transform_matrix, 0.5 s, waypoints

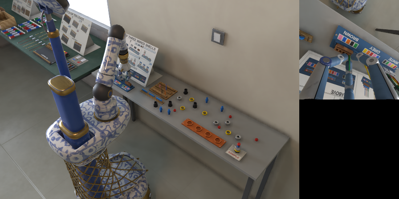R 426 238 841, 1 0 -100, 1 100 0, 10, tips 0 -13 146, 11 7 146, -12 6 146. Base. Camera -624 -1099 2099, 52 55 -66, 70 -72 -4
matrix: -1.000 0.014 0.005 0.426 0.014 1.000 0.000 0.238 -0.005 0.000 -1.000 0.841; gripper: 0.010; thumb: 0.000 -0.013 0.146; index: 0.011 0.007 0.146; middle: -0.012 0.006 0.146
base: 0.000 0.000 0.000

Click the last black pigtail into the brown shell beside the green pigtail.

matrix: -1.000 0.023 0.000 0.427 0.023 1.000 -0.002 0.236 0.000 -0.002 -1.000 0.890; gripper: 0.013; thumb: 0.000 -0.015 0.146; index: 0.013 0.007 0.146
